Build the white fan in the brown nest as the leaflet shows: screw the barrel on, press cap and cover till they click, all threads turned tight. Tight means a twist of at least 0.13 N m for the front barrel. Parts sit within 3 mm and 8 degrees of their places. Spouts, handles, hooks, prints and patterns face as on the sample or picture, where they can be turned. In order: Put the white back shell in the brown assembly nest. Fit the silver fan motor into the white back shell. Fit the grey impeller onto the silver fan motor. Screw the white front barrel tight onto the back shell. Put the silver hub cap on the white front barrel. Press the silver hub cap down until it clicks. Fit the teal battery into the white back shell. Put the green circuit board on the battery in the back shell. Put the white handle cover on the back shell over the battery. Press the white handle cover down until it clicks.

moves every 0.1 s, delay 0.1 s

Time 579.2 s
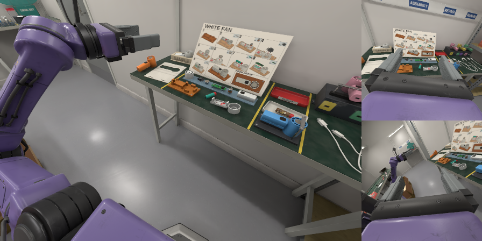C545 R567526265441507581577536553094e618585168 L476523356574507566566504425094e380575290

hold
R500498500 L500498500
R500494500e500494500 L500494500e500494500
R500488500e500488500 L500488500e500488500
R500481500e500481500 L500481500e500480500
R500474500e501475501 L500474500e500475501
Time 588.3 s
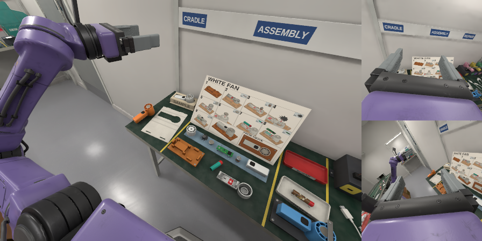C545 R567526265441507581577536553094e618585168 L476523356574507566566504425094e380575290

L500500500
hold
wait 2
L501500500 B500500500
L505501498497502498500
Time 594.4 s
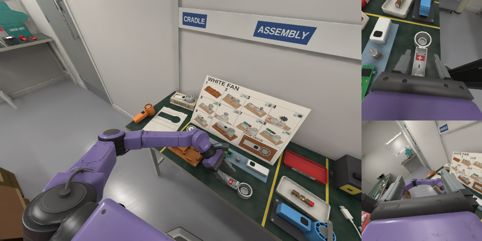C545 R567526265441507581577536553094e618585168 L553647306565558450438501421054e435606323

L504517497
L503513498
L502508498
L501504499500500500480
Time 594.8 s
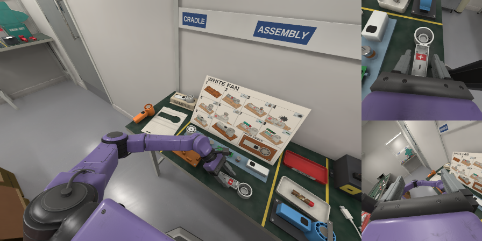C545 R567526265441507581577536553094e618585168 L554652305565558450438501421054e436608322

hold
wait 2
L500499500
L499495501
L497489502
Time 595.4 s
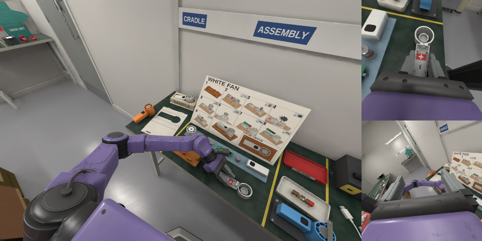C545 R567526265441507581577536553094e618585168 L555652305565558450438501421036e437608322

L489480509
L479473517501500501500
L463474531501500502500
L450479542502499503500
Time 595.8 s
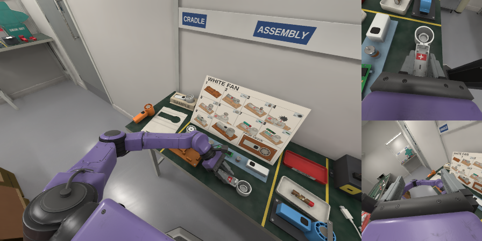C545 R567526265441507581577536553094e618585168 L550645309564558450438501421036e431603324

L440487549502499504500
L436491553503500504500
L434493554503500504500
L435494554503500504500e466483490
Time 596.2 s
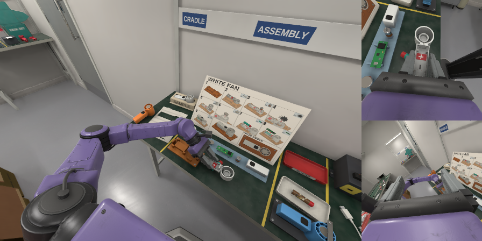C545 R567526265441507581577536553094e618585168 L532641324562562453439501421036e417596322

L436495553503499504500
L438497550503500504500
L447503543502500504500
L459508533
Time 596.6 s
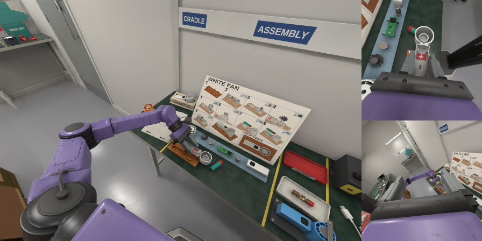C545 R567526265441507581577536553094e618585168 L511639341560566456440501420036e408590319

L475512521501500502500
L487512511
hold
hold
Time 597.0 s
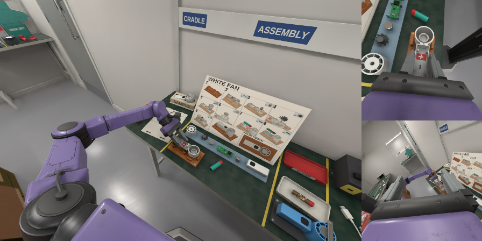C545 R567526265441507581577536553094e618585168 L502642348559568456440500420036e407590318

L500501500
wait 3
L500500500
hold
hold
L500501500
L500504500500500501500
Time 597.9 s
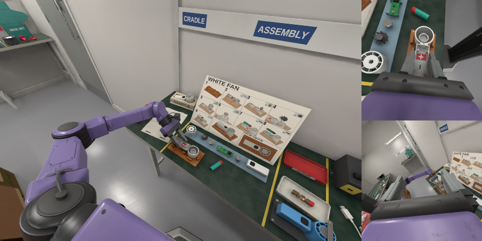C545 R567526265441507581577536553094e618585168 L502643348559568456440501420036e407590318

L500506501
L500507501
L500507500
L500507499
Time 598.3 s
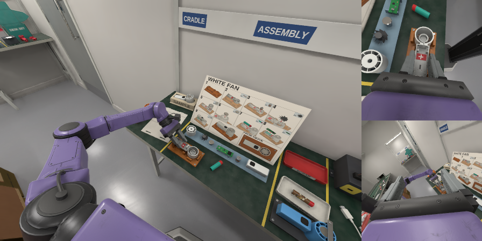C545 R567526265441507581577536553094e618585168 L502645349558569456440500420036e408591319

L500507499
L500507500
L500506500
hold
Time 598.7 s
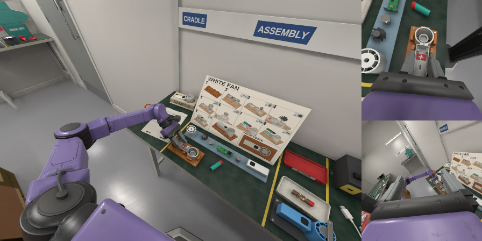C545 R567526265441507581577536553094e618585168 L502647348558569456440500420036e408591319

hold
hold
hold
L500500500500500501509
hold
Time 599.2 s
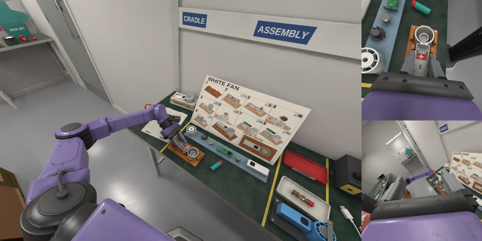C545 R567526265441507581577536553094e618585168 L502648348558569456440500420041e408591319

hold
hold
L500497500
L500492500
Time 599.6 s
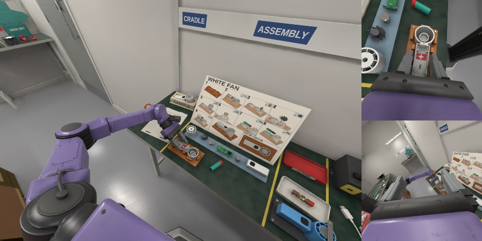C545 R567526265441507581577536553094e618585168 L502648348557569456440499420045e409591319

L507484498500497499500
L519476494500491498500
L538474488499483497500
L557479483498475496500
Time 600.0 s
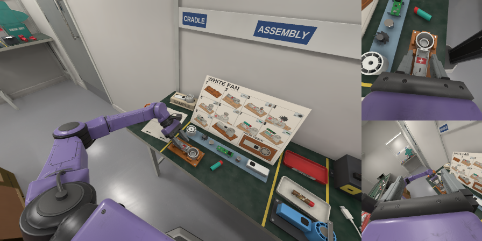C545 R567526265441507581577536553094e618585168 L507641347562568461446500416045e407590318

L571486479498469495494
L579492477498465495500e515514505
L579494477499464494500e523516508
L575494478499465493500e531516511
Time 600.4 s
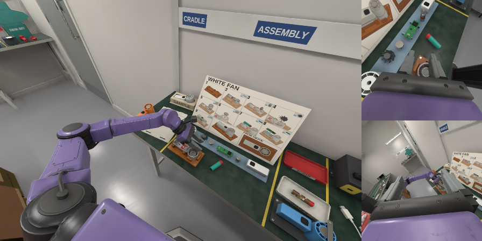C545 R567526265441507581577536553094e618585168 L531638340574565485480500402039e412593320

L571494478500467493500e539521511
L569495479501469493500e549529508
L568496480501469493500e559538503
L562500484502471493500e562540497
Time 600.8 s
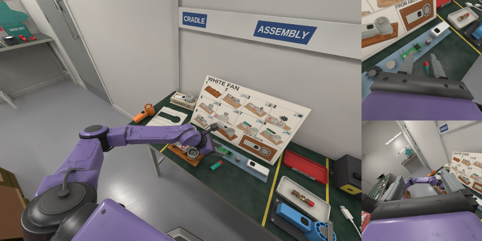C545 R567526265441507581577536553094e618585168 L554637334579560512515500401039e426602323

L555504488502475494500e559538492
L539508493502482496500
L524509497501489498500
L511508500
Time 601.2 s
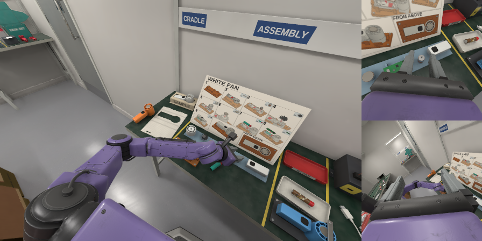C545 R567526265441507581577536553094e618585168 L568638331577556531538500407039e442612321

hold
hold
hold
hold
hold
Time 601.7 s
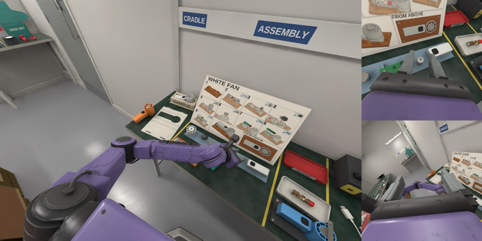C545 R567526265441507581577536553094e618585168 L570640331576556533539500408039e444612320

hold
L503508501
L506516502
L508520503
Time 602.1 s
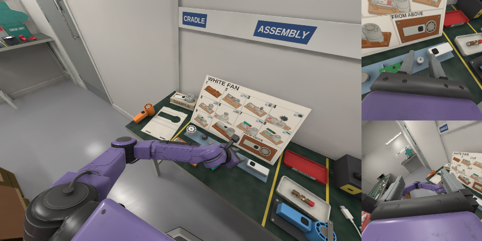C545 R567526265441507581577536553094e618585168 L571642331576556533539500408039e445613320

L507516503
L504509502
L502504501500500499480
L500501500
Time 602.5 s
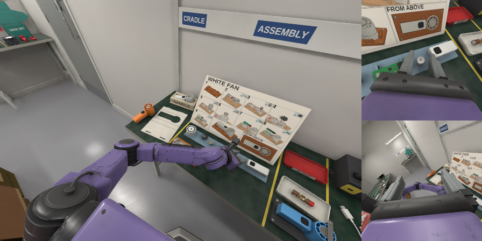C545 R567526265441507581577536553094e618585168 L572646332576556533539500408021e446615319

hold
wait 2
L499496500
L497491501500499500500
L489481502500496500500
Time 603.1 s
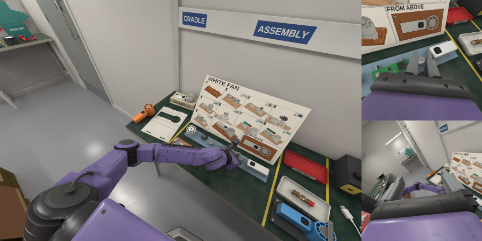C545 R567526265441507581577536553094e618585168 L572646332577555533539500408021e446615319

L478474505500492500500
L459473507500485500500
L442477510500479500500e463494500
L429484512500474500500e455495496
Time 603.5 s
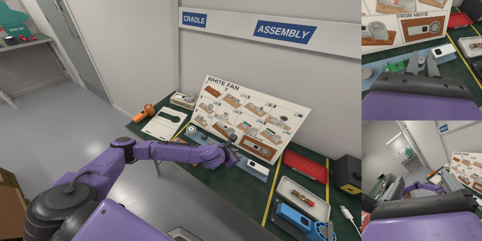C545 R567526265441507581577536553094e618585168 L564638333573555540548500413021e438612320

L422488513500472500500e453493493
L419492513500471500500e453490492
L420494513500471500500e455488492
L426498512500473500500e459488491
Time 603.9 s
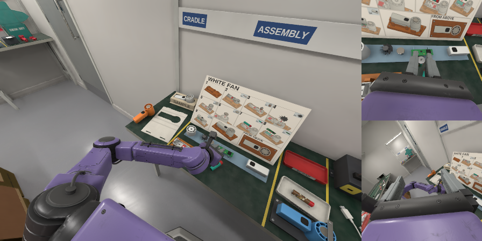C545 R567526265441507581577536553094e618585168 L539634337558555560573500431021e423609318

L435503510500476501500e465490491
L451512507500483501500
L468518505500488501500
L483519503
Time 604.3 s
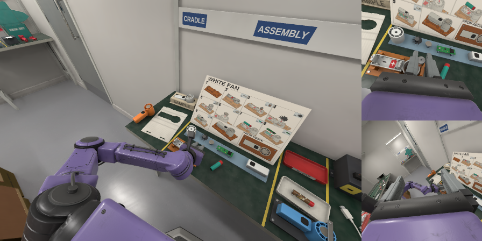C545 R567526265441507581577536553094e618585168 L519635340541555573587500451021e413607315

L493515502
hold
hold
hold
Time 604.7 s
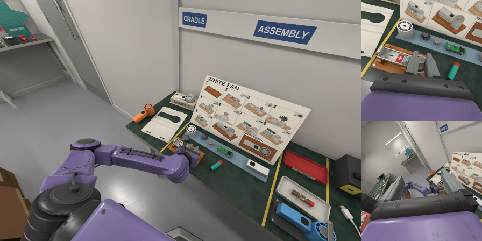C545 R567526265441507581577536553094e618585168 L516640341538555574589500455021e412607314

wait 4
L499501500
L499504500
L499506500
L499507500
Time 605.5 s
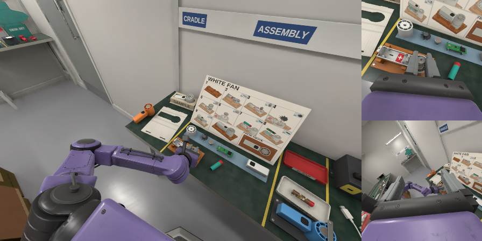C545 R567526265441507581577536553094e618585168 L516641341538555574589500455021e412607313

L500507500
L500507500
L500508500
L500508500
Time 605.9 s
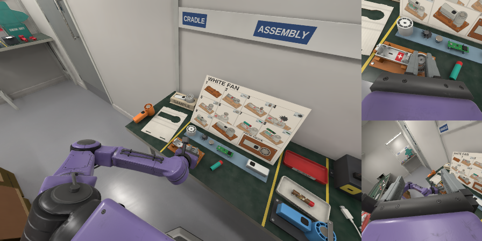C545 R567526265441507581577536553094e618585168 L516643341538555574589500454021e412608313

L499507500499500500500
L500505500
hold
hold
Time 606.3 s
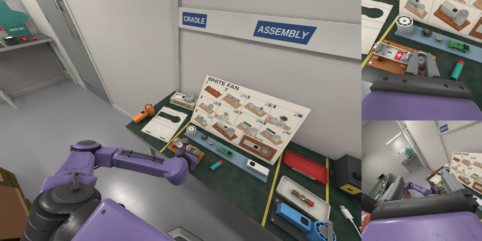C545 R567526265441507581577536553094e618585168 L516644341538555574589500454021e412608313

hold
L500502500
L500500500499500500509
hold
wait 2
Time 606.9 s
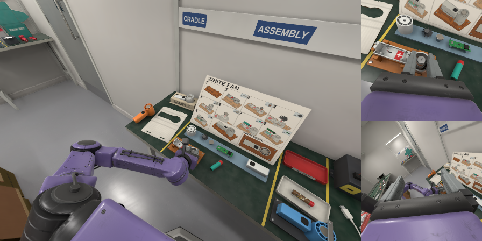C545 R567526265441507581577536553094e618585168 L516644341538556574589500455029e412608313

L500499500
L500493500
L500488499501500500500
L500488499
hold
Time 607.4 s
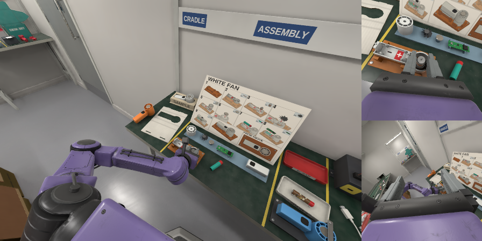C545 R567526265441507581577536553094e618585168 L516642340538556574589500455029e412607313

hold
hold
hold
L500501500500500500490
L500504500500500500490
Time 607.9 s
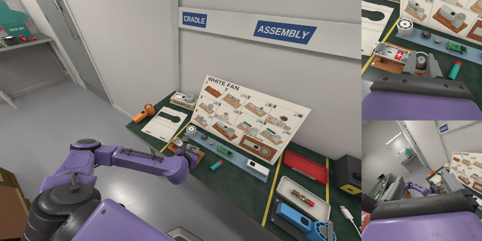C545 R567526265441507581577536553094e618585168 L516641340538555574589500455029e412607313

L500507500500500500490
L500508500500500500490
L500508500500500500490
L499508500500500500490
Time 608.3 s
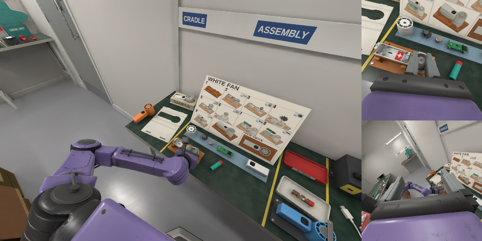C545 R567526265441507581577536553094e618585168 L516643340538555574589500455020e412608313

L499508500
L499510500
L499513500
L499516500
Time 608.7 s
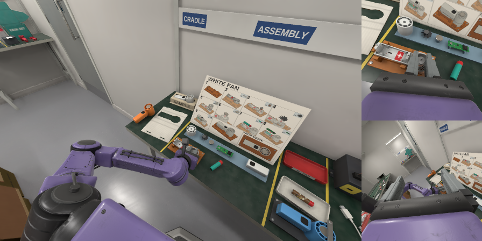C545 R567526265441507581577536553094e618585168 L516644341539553575589500454020e412608313

L499518500
L499520500
hold
L499521500
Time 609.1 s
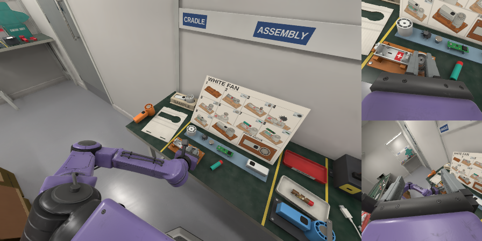C545 R567526265441507581577535553094e618585169 L516644342539551577589500454020e412609314

L499522500
L499525500
L499526500
L499526500
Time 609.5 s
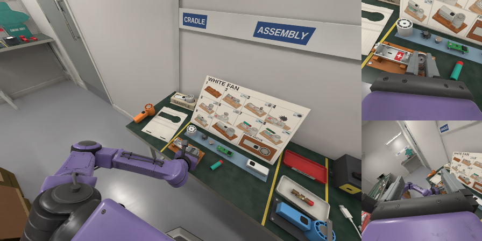C545 R567526265441507581577535553094e619585169 L516644342540550577589500454020e412609314

hold
L499523501
hold
L499521501
